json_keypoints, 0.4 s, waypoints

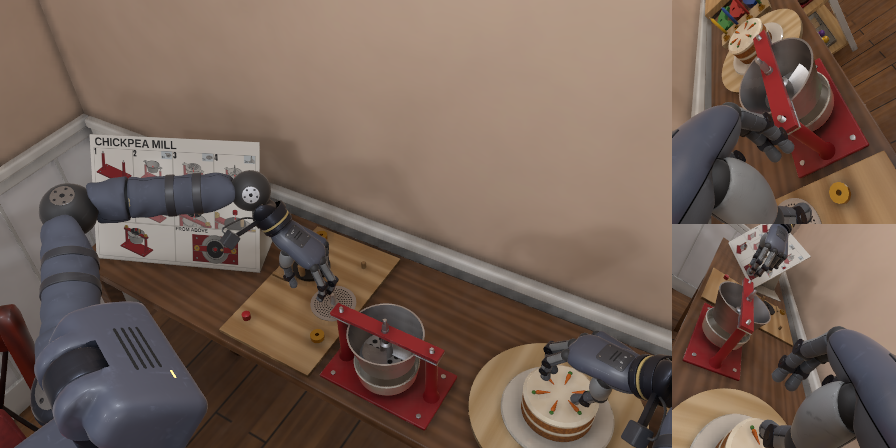R 584 -262 229, 3 34 -94, 7 94 34, 36, tips 15 21 124, 24 73 126, 6 72 125, -10 40 66, -21 39 60. L 506 224 167, -1 2 -100, -28 96 2, 48, tips 15 -15 124, 24 -78 125, 6 -78 125, -10 -41 66, -22 -39 60. Camera -11 -473 1096, 49 56 -67, 70 -71 -9
{"right": {"points": [580.6, -303.4, 341.3, 582.1, -288.7, 219.0, 586.0, -236.2, 238.2], "thumb": [15.2, 21.3, 124.1], "index": [23.6, 72.6, 125.6], "middle": [6.2, 72.0, 125.0], "ring": [-10.2, 39.9, 66.0], "little": [-21.2, 38.9, 59.5]}, "left": {"points": [506.6, 222.2, 286.8, 496.1, 256.7, 167.4, 515.3, 191.4, 166.2], "thumb": [15.3, -15.3, 124.3], "index": [23.6, -78.4, 125.5], "middle": [6.1, -78.1, 125.3], "ring": [-9.8, -40.7, 66.4], "little": [-21.6, -39.1, 59.9]}}

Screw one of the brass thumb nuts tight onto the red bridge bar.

{"right": {"points": [580.7, -303.5, 341.0, 582.2, -288.8, 218.7, 586.2, -236.4, 237.9], "thumb": [15.4, 21.4, 124.1], "index": [23.2, 73.3, 125.8], "middle": [5.5, 72.4, 125.0], "ring": [-10.2, 39.8, 65.8], "little": [-20.9, 38.9, 59.6]}, "left": {"points": [506.8, 227.0, 244.1, 480.1, 250.4, 124.5, 531.6, 205.9, 123.7], "thumb": [15.4, -15.0, 124.3], "index": [23.6, -78.6, 125.5], "middle": [6.1, -78.0, 125.4], "ring": [-9.8, -40.7, 66.5], "little": [-21.4, -39.1, 60.0]}}
